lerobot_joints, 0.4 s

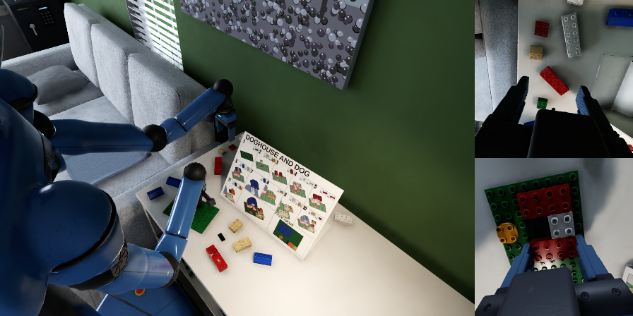R joints -35 13 98 10 -108 -71, 416 70 26, -6 17 -98, 94 33 0, 62. L joints -1 51 59 0 -110 1, 695 201 163, 1 0 -100, -1 -100 0, 73. Torso joints 587. Base. Camera 126 -548 978, 45 53 -72, 76 -65 0
{"right_j1.pos": -35.3, "right_j2.pos": 13.2, "right_j3.pos": 97.7, "right_j4.pos": 10.3, "right_j5.pos": -107.6, "right_j6.pos": -70.9, "right_grip.pos": 66, "left_j1.pos": -1.3, "left_j2.pos": 51.0, "left_j3.pos": 59.0, "left_j4.pos": 0.2, "left_j5.pos": -109.7, "left_j6.pos": 0.5, "left_grip.pos": 78, "t1.pos": 587.2, "forward.pos": 0.0, "left.pos": 0.0, "turn_left.pos": 0.0}

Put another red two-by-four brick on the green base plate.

{"right_j1.pos": -35.7, "right_j2.pos": 13.1, "right_j3.pos": 97.9, "right_j4.pos": 9.9, "right_j5.pos": -108.0, "right_j6.pos": -70.5, "right_grip.pos": 78, "left_j1.pos": -1.3, "left_j2.pos": 50.9, "left_j3.pos": 59.3, "left_j4.pos": 0.2, "left_j5.pos": -110.0, "left_j6.pos": 0.5, "left_grip.pos": 78, "t1.pos": 586.3, "forward.pos": 0.1, "left.pos": 0.0, "turn_left.pos": 0.0}
